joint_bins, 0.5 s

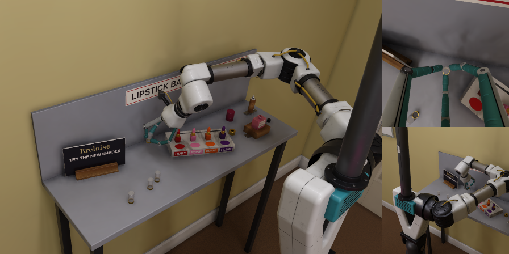R joints 107 30 -99 102 -114 68 7, 659 4 81, 58 12 -81, -22 -93 -30, 17, tips 0 -13 199, 13 8 199, -14 8 199. Torso joints 278. Base. Camera -153 680 858, 56 -61 -56, -68 -73 11

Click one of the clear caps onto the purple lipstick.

145 182 133 163 151 156 127 2 128 130 128 126 127 128 130 127 128 128 128 128 128
